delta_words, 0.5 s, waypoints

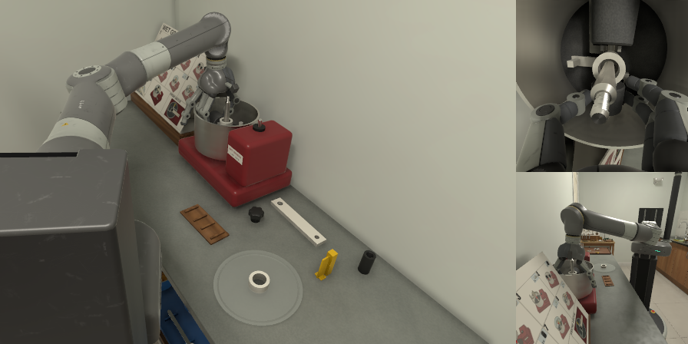R -68 540 1075, 9 99 7, -79 11 -60, 51, tips 0 -28 174, 30 49 178, 0 46 179, -30 110 165. Base. Camera 691, 7 57 82, 99 -12 0

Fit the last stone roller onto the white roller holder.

R left 2 down 1 away 1 tipaway 0 open 14t500501500i500500500m500517499r500504498 B500500500
